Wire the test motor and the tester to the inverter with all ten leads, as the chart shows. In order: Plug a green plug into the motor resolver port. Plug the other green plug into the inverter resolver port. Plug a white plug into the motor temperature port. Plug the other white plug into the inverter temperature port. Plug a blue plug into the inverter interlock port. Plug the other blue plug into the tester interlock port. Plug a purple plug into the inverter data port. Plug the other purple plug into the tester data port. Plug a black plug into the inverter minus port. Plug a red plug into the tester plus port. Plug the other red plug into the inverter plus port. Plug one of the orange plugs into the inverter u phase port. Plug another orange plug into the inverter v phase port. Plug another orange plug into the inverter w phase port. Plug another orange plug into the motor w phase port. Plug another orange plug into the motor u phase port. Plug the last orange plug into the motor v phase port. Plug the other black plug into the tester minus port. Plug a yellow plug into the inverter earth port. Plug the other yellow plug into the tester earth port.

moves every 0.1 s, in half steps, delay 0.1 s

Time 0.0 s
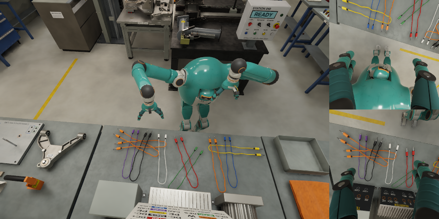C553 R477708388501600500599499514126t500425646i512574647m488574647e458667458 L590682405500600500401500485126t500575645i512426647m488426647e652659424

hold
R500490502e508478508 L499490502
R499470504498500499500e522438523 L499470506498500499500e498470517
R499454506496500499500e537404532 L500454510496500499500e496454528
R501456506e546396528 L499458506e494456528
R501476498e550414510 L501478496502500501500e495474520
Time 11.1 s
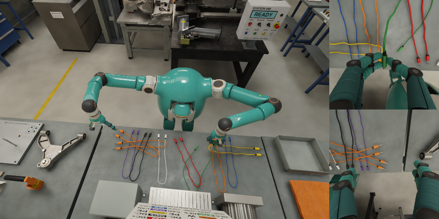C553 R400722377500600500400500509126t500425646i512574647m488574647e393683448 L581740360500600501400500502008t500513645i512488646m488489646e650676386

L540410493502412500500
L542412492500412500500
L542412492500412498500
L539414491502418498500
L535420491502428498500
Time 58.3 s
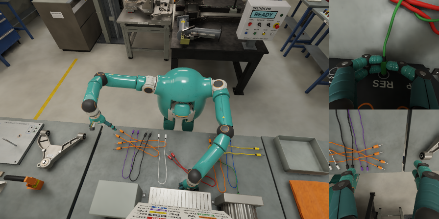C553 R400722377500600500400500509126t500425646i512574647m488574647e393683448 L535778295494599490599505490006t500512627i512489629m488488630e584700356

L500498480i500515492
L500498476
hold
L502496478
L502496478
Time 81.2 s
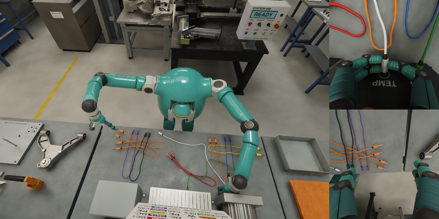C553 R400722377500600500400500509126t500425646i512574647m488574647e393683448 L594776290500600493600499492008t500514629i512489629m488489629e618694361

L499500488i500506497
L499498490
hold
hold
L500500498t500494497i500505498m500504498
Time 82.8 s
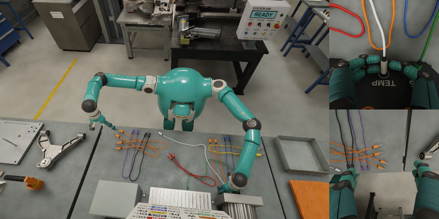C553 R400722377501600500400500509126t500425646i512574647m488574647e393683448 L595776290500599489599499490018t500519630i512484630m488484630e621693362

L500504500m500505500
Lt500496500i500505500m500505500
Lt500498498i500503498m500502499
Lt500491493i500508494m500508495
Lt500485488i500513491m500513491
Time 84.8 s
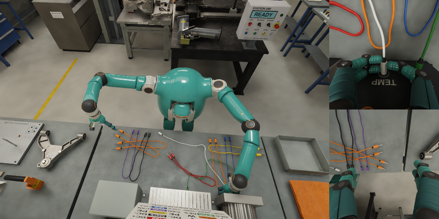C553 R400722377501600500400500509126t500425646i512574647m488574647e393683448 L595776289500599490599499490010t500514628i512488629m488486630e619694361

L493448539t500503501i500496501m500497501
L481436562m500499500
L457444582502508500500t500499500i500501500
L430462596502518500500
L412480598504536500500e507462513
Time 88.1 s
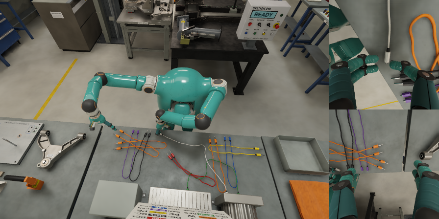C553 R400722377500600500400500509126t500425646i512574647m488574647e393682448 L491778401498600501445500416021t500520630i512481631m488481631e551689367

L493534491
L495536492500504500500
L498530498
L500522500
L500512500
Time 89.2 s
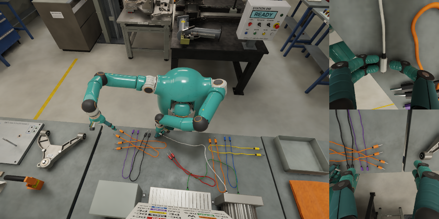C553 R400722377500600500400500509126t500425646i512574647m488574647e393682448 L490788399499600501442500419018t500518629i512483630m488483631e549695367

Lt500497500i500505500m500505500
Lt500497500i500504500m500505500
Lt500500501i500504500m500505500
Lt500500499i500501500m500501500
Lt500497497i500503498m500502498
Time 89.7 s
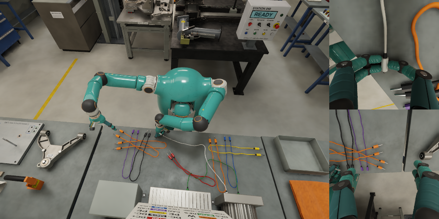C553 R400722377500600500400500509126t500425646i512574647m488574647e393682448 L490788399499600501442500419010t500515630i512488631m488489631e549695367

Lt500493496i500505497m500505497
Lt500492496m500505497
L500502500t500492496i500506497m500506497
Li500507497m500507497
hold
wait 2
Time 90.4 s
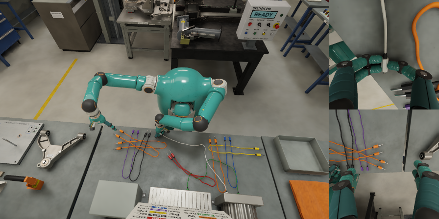C553 R400722377500600500400500509126t500425646i512574647m488574647e393682448 L490788399499600501442500419008t500514628i512489629m488489630e549696367

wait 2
L500496498
L500490498
L500478498
L500464496e504472498
L499452492e508464497
L499444490500496498500e512462495
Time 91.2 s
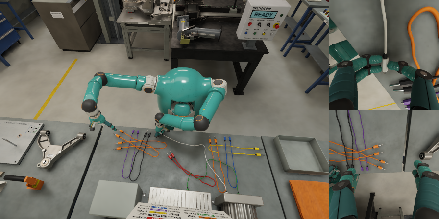C553 R400722377500600500400500509126t500425646i512574647m488574647e393683448 L490783398499600501442500419008t500514628i512489630m488489630e550692367

L501438486500490500500e516462495
L507436483502482500500e523460492
L519426464502464500500
L535424445500446500500
L558444425500436500500
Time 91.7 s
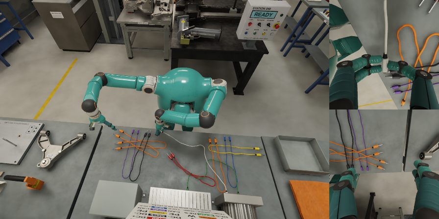C553 R400722377501600500400501509126t500425646i512574647m488574647e393683448 L492766393498600501455500410008t500514628i512489630m488489630e556681365

L575472409500430500500
L586496402500426502500
L586510402500426502500
L586516402500428500500
L586518402500428500500
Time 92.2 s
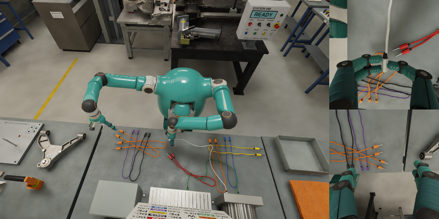C553 R400722377501600500400501509126t500425646i512574647m488574647e393683448 L512759369496600500520500402008t500514628i512489630m488489630e583674359

L586516402498428500500
L586518402498428500500
L586516402498428500500
L586518402498428500500
L580520399498428500500e539512507
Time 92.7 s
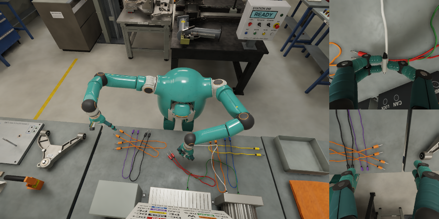C553 R400722377501600500400501509126t500425646i512574647m488574647e393683448 L535764342496600496577501437008t500514628i512489630m488489630e604677359

L571526396498430500500e520518502
L551536391498444500500e495534492
L531548389498462500500
L509544395498480500500
L496532406
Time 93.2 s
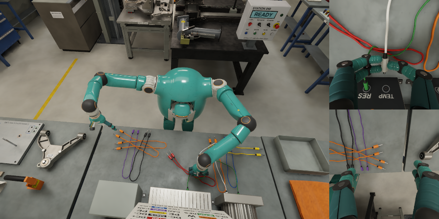C553 R400722377500600500400500509126t500425646i512574647m488574647e393683448 L552772314499600494599501488008t500514628i512489630m488489630e607685358

L490520433
L490508459
L494500478
L497500492
hold
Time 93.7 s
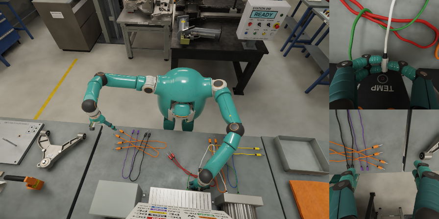C553 R400722377500600500400500509126t500425646i512574647m488574647e393683448 L552777297499600494600501491008t500514628i512489630m488489630e596695356

hold
hold
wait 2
L497500490500502500500
L494500482500504500500
L495502484t500493497
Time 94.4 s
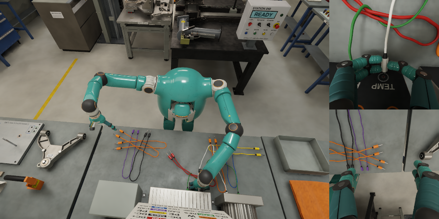C553 R400722377500600500400500509126t500425646i512574647m488574647e393683448 L551777296499600494599501490008t500514628i512489630m488489630e595695356

L497502486
L499500488
L499498488
L497500488
L497500486
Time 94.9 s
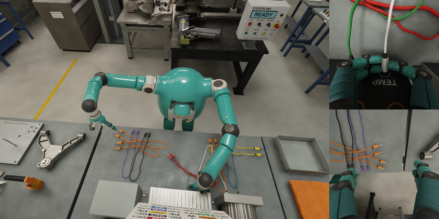C553 R400722377500600500400500509126t500425646i512574647m488574647e393683448 L551777293499600494599501489008t500514629i512489630m488490630e591698356

hold
hold
hold
L500500496t500494497i500505497m500505497
L500500500t500498499i500502499m500502499
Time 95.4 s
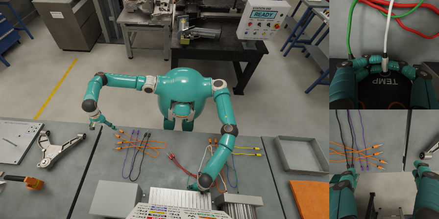C553 R400722377500600500400500509126t500425646i512574647m488574647e393683448 L550777292499600493599501489008t500514629i512489630m488490630e589699356

L500498500t500501500i500499500m500499500
L500498500498500500500t500502500i500498500m500498500
L502500504486496501500t500503500i500497500m500497500
L505500512476492502500t500504500i500496500m500496500
L503498512482494502500
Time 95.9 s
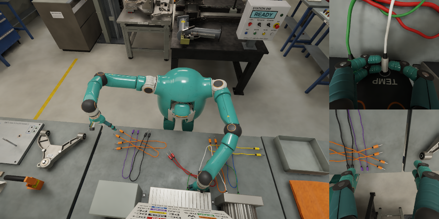C553 R400722377501600500400501509126t500425646i512574647m488574647e393683448 L550777292498599486600500491014t500517629i512486630m488487630e593696356

L501500506t500501500
Lm500498500
Li500499500m500498500
Lt500494500i500504500m500504500
hold
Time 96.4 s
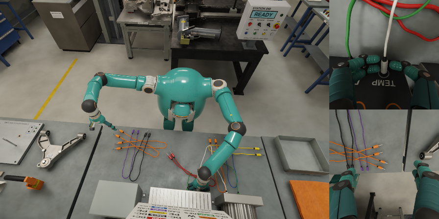C553 R400722377501600500400500509126t500425646i512574647m488574647e393683448 L551777293498598481600500493018t500519629i512483630m488484630e598693356

L500504500i500505500
L500504500t500497500i500505500m500502500
Lt500502500i500505500m500499500
Lt500498499i500502499m500503499
L500500500502500500500t500490494i500507495m500509495
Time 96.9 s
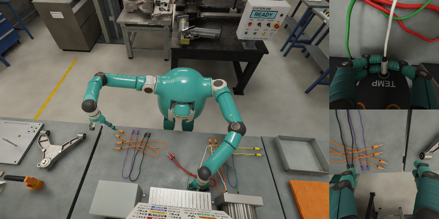C553 R400722377500600500400500509126t500425646i512574647m488574647e393683448 L551778294498598481600500493010t500515629i512489631m488487631e598693356

L502498498510502499500t500487492i500509494m500511494
L502496496516506499500
L501496492512504499500t500488492i500511494m500512494
L501498486t500486492i500512493m500513493
L500498480t500485490i500514492m500514492
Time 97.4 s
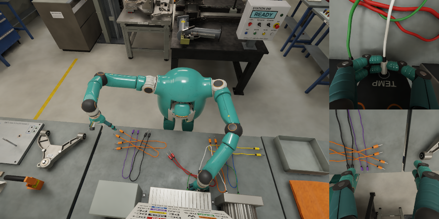C553 R400722377500600500400500509126t500425646i512574647m488574647e393683448 L551777294499599490599500490006t500512627i512489630m488489630e594696356

L500498478t500484490m500515492
L500498482
L501498484498500502500
hold
hold
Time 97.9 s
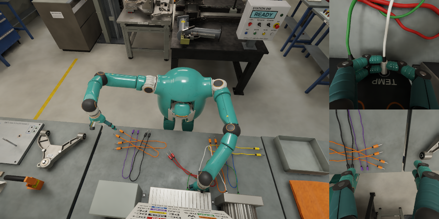C553 R400722377500600500400500509126t500425646i512574647m488574647e393683448 L551777292498599490599501490006t500512627i512489630m488489630e592697356

L499500492t500488493i500511494m500511494
L500500500500500500500t500496498i500504498m500504498
L500500500t500501500i500499500m500499500
L500498500t500502500i500498500m500498500
L501486508t500503500i500497500m500497500
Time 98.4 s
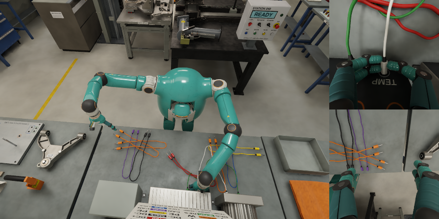C553 R400722377500600500400500509126t500425646i512574647m488574647e393683448 L551777293498599490599501489009t500514628i512488630m488488630e593696356

L502470520t500504500i500496500m500496500
L512448541t500512501i500487500m500488500
L523436562500504500500t500518504i500480503m500481503
L545440582502524500500t500516505i500483504m500483504
L563456597504546500500t500510503i500489503
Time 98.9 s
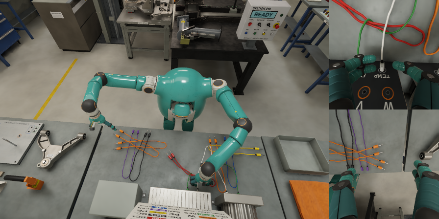C553 R400722377501600500400501509126t500425646i512574647m488574647e393683448 L554765303498599489599501486039t500529631i512473632m488473632e604686358

L568474596504574500500e604460543
L568486587504596498500
L567496583504606498500
L565498581502608498500
L565498581502606498500
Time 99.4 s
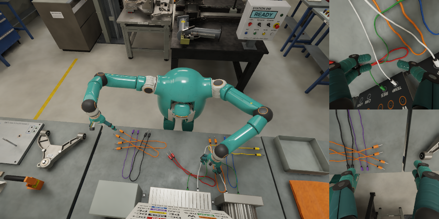C553 R400722377501600500400501509126t500425646i512574647m488574647e393683448 L572760328493600495559500420053t500536633i512466634m488466634e631677369

L565496581502606498500e565492555
L565498581502606496500e559490557
L565498579500606496500e557494561
L565498579500606498500e556496567
L565500581500606498500e552496572
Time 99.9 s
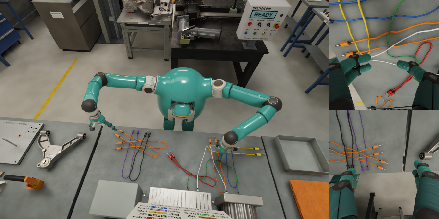C553 R400722377501600500400501509126t500425646i512574647m488574647e393683448 L590760350495600501465499406053t500536633i512466634m488466634e649675385

L563500581498606498500
L563508581500606498500
L561514579498608498500
L555522576498600498500
L537520553498566500500
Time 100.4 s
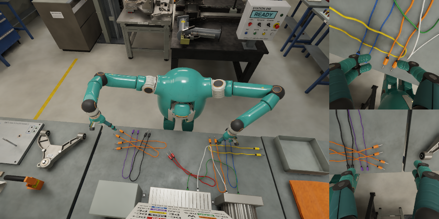C553 R400722377501600500400501509126t500425646i512574647m488574647e393683448 L607762372499600502402500478053t500536633i512466634m488466634e663675407

L518514527500528500500
L509512515500512500500
L509512513502508500500
L509512513500508500500
L509512513500508500500
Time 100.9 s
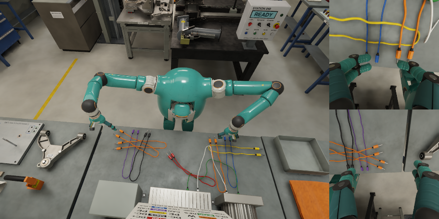C553 R400722377501600500400501509126t500425646i512574647m488574647e393683448 L612766379500600502400500503053t500536633i512466634m488466634e666675417

L509512515500508500500
L511512513500508500500e499492512
L511510513500508500500e497490512
L509510513498508500500e497492512
L512518519
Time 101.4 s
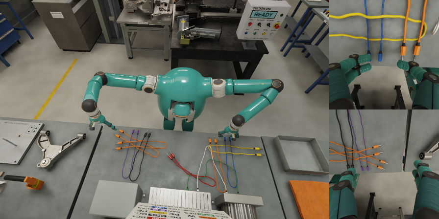C553 R400722377500600500400500509126t500425646i512574647m488574647e393682448 L614769382500600502401500511053t500536633i512466634m488466634e667674420

L512522519500502500500
L509520515
L504508506
hold
hold
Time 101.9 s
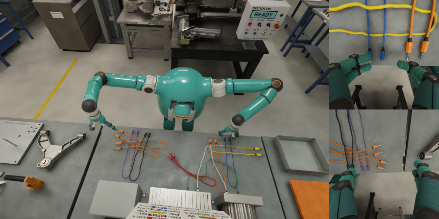C553 R400722377500600500400500509126t500425646i512574647m488574647e393682448 L616773386500600501401500513053t500536633i512466634m488466634e667675423

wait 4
L514502499t500501502i500498503m500498503
L528504498498502500500t500506509i500493511m500493511
L536506499t500518512i500486511m500486511
L538508499500502500500t500517509i500488507m500488507
L538508499i500489503m500489503e500498524
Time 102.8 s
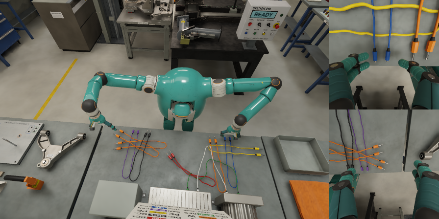C553 R400722377501600500400500509126t500425646i512574647m488574647e393682448 L621773386500600501401500514069t500543641i512457643m488457643e669677428

L540508499500502500500
L540510499500504500500i500496501
L538508497
L534508499
L528506500
